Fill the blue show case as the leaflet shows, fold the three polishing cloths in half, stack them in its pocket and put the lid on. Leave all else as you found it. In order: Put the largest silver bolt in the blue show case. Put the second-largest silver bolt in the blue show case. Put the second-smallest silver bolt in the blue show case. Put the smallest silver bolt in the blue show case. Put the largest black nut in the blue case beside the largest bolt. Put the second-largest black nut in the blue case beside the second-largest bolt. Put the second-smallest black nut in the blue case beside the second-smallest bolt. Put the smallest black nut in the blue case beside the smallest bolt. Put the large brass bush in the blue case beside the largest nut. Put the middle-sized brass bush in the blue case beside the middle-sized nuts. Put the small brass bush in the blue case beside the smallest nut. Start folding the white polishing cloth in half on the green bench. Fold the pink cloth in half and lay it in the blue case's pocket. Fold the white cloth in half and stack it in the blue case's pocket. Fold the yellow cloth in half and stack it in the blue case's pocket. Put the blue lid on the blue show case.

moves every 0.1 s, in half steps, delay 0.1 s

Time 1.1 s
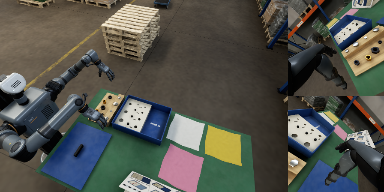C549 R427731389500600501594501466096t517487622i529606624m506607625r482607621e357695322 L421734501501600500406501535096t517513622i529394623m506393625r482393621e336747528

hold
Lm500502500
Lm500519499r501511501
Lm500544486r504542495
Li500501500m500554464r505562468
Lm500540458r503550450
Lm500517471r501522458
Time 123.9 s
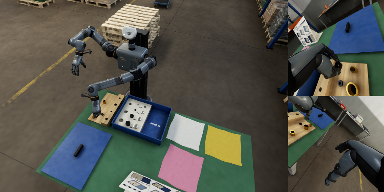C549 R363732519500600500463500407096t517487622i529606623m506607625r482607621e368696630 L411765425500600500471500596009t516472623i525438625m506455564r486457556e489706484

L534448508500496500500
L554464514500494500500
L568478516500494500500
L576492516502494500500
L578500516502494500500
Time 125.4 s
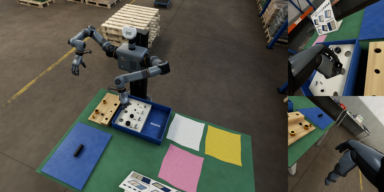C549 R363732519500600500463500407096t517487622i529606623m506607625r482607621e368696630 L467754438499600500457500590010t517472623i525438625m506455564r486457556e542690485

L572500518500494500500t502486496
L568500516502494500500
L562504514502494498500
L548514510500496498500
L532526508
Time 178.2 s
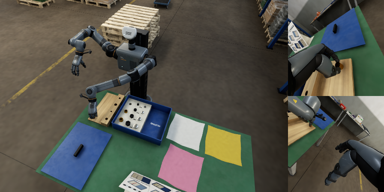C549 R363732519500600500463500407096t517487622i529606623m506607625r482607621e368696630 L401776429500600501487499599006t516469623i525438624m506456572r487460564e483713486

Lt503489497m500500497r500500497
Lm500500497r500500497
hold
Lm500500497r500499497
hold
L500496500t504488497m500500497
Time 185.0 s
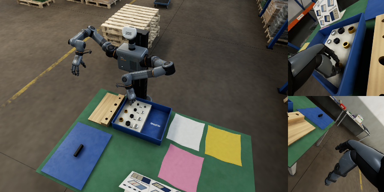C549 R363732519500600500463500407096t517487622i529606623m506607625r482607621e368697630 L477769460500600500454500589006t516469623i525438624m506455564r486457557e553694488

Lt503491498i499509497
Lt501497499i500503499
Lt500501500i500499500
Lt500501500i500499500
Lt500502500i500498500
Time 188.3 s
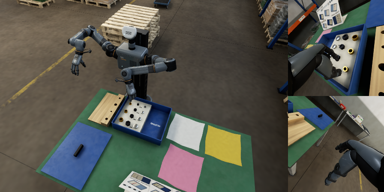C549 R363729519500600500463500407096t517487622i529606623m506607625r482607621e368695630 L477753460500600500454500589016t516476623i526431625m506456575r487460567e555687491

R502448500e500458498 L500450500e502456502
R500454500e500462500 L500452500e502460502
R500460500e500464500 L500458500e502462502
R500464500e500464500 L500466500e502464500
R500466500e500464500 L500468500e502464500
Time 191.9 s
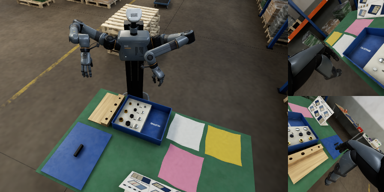C549 R406694474500600500508500400096t517487622i529606623m506607625r482607621e361659575 L535717473500600500419500559016t516476623i526431625m506456575r487460567e591652536

B500500583
B500500583
B500500583
B500500583
B500500583
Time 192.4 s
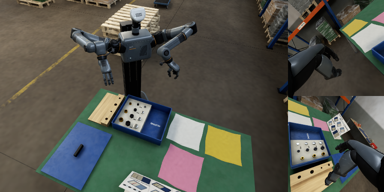C549 R446694457500600500539500408096t517487622i529606623m506607625r482607621e371659539 L568717496500600500405500531016t516476623i526431625m506456575r487460567e601652573

B500500581
B500500578
B500500575
B500500572
B500500568
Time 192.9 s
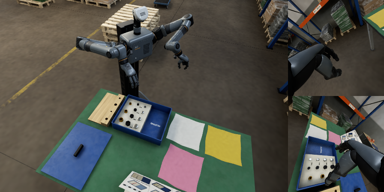C549 R487694453500600500565500424096t517487622i529606623m506607625r482607621e391659508 L591717527500600500400500501016t516476623i526431625m506456575r487460567e600652610

B500500563
R498500500 B500500558
B500500552
B500500546
L500500498 B500500540
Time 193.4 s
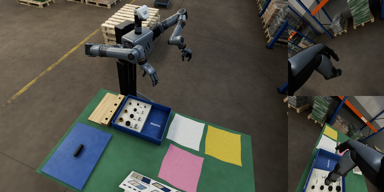C549 R518694458500600500581500441096t517487622i529606623m506607625r482607621e412659490 L603717555500600500403500477016t516476623i526431625m506456575r487460567e592652638

R498500500 B500500534
B500500527
R498498500 B500500519
L498500498 B500500512
R496500498 B500500506
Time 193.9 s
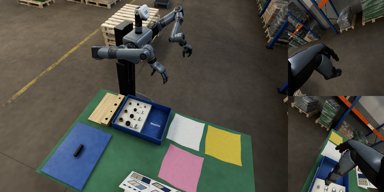C549 R533694464500600500587500451096t517487622i529606623m506607625r482607621e424659482 L606717570500600500406500466016t516476623i526431625m506456575r487460567e585652651

L498498498 B503500501
B508500499
B515500499
B521500500
B528500500
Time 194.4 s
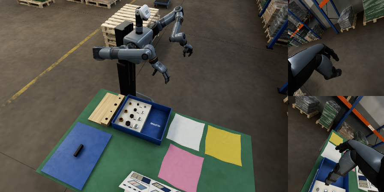C549 R536694463500600500588500452096t517487622i529606623m506607625r482607621e428659481 L608717569501600500406501465016t516476623i526431625m506456575r487460567e587651650

B534500500
B540500499
B545500499
B550500499
B555500500
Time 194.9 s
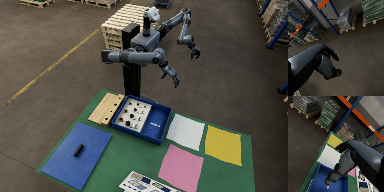C549 R554694453500600500588500452096t517487622i529606623m506607625r482607621e445659471 L626717559500600500406500465016t516476623i526431625m506456575r487460567e605651640

B559500500
B563500500
B566500500
B568500499
B569500499
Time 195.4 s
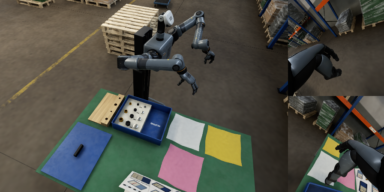C549 R584694437500600500588500452096t517487622i529606623m506607625r482607621e474659455 L655717543500600500406500465016t516476623i526431625m506456575r487460567e634651624

B571500499
B571500500
B571500500
B571500500
B570500499
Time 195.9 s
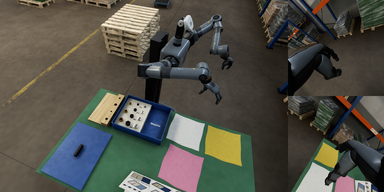C549 R618694418500600500588500452096t517487622i529606623m506607625r482607621e509659436 L690717524500600500406500465016t516476623i526431625m506456575r487460567e669651605

B567500499
B564500500
B561500500
B558500500
B553500499
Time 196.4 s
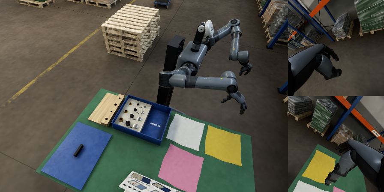C549 R650694400500600500588500452096t517487622i529606623m506607625r482607621e541659418 L722717506500600500406500465016t516476623i526431625m506456575r487460567e701651587

B548500499
B543500500
B538500500
B532500500
B526500500
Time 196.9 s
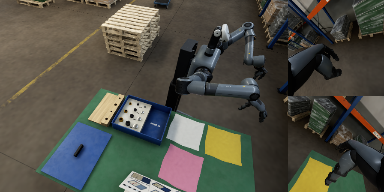C549 R673694387500600500588500452096t517487622i529606623m506607625r482607621e563659406 L745717493500600500406500465016t516476623i526431625m506456575r487460567e724651574

B519500500
B513500500
hold
hold
hold
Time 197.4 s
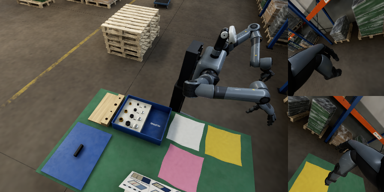C549 R681694382500600500587500452096t517487622i529606623m506607625r482607621e571659401 L753718488500600500406500465016t516476623i526431625m506456575r487460567e732651570

hold
hold
hold
hold
hold
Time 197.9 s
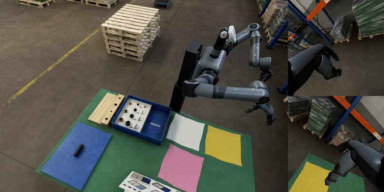C549 R680694383500600500587500452096t517487622i529606623m506607625r482607621e571659401 L753717488500600500406500465016t516476623i526431625m506456575r487460567e732651570

hold
B500500498
B500500493
B500500485
B500500477
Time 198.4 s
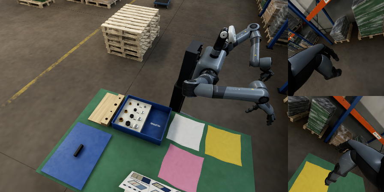C549 R680694382500600500587500451096t517487622i529606623m506607625r482607621e570659402 L753717488500600500406500466016t516476623i526431625m506456575r487460567e732651569

B500500471
R496500498 L498500498 B500500465
B500500460
B500500454
B500500449
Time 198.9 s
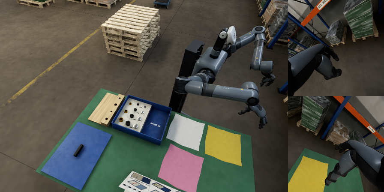C549 R664694377500600500581500441096t517487622i529606623m506607625r482607621e558659409 L749717473500600500403500477016t516476623i526431625m506456575r487460567e739651556

L498498498 B500500443
R498500500 L498498498 B500500439
B500500434
B500500430
B500500426
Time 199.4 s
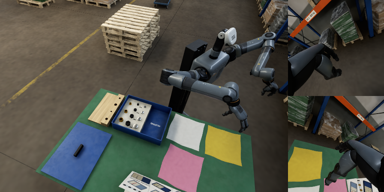C549 R635694372500600500566500425096t517487622i529606623m506607625r482607621e539659427 L739717446500600500400500499016t516476623i526431625m506456575r487460567e747651530

B500500424
B500500421
R498500502 L498500500 B500500419
B500500417
B500500416
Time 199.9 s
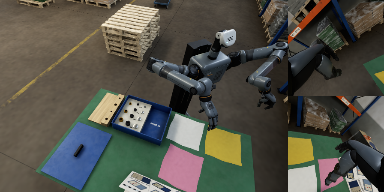C549 R595694375500600500541500409096t517487622i529606623m506607625r482607621e519659456 L716717416500600500404500528016t516476623i526431625m506456575r487460567e748651494

B500500416
R500498500 B500500416
B500500417
B500500418
B500500420
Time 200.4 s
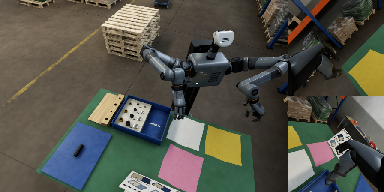C549 R555694392500600500510500401096t517487622i529606623m506607625r482607621e509659493 L683717393500600500418500557016t516476623i526431625m506456575r487460567e738651456

B500500422
B500500426
B500500429
B500500433
L502500500 B500500437
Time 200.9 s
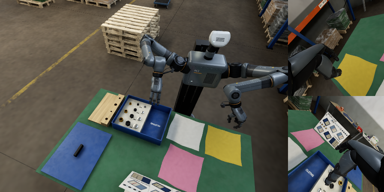C549 R525694418500600500481500402096t517487622i529606623m506607625r482607621e510659528 L647717381500600500438500578016t516476623i526431625m506456575r487460567e718651426

B500500442
R502500500 B500500448
B500500453
L502500500 B500500459
B500500465
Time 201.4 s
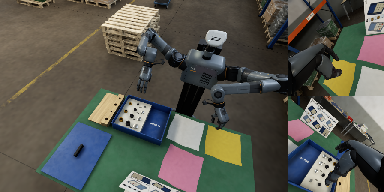C549 R508694442500600500460500408096t517487622i529606623m506607625r482607621e517659552 L620717380500600500456500590016t516476623i526431625m506456575r487460567e699651408

R502500498 L502500500 B500500471
B500500478
B500500484
L504500500 B500500491
hold
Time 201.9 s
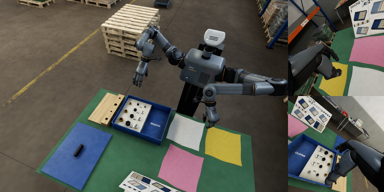C549 R502694454500600500451500413096t517487622i529606623m506607625r482607621e522659563 L607717381500600500466500594016t516476623i526431625m506456575r487460567e688651401

hold
B500500500
Lt500503501i500497501m500500502
Lt500512502i501487502m500498515r500501508
Lt500524501i502474501m500483536r500497529
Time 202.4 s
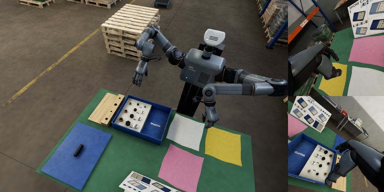C549 R502694455500600500450500413096t517487622i529606623m506607625r482607621e522659564 L607717381500600500467500594017t516476623i526430625m506456575r487460567e688652401

Lt501530499i503472499m500452545r498468550
Lt501525497i502478497m500442531r496442543
Li501489497m500461511r495444522
Lm500480500r497469504
Lm500492499r498484498
